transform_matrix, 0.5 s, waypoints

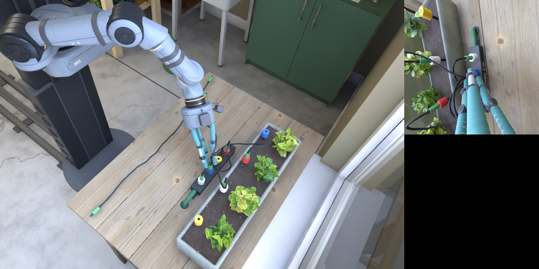R 656 41 76, 56 -32 -77, -77 -55 -33, 23. Base. Camera 907 -414 973, -31 48 -82, 80 60 5
matrix: 0.319 -0.767 0.557 0.656 -0.771 -0.552 -0.317 0.041 0.551 -0.328 -0.767 0.076; gripper: 0.023
base: 0.000 0.000 0.000

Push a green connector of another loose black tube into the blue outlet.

matrix: 0.316 -0.765 0.562 0.623 -0.770 -0.553 -0.320 0.061 0.555 -0.331 -0.763 0.122; gripper: 0.032
